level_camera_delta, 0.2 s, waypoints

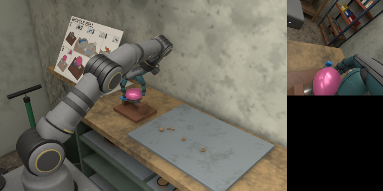R -54 545 1031, 0 100 0, -98 0 19, 61, tips 13 3 104, 18 77 105, 3 76 105. Base. Camera 634, -1 48 88, 100 3 0

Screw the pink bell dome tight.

R500500500500503500483t501523498i500486500m500493499 B500500500
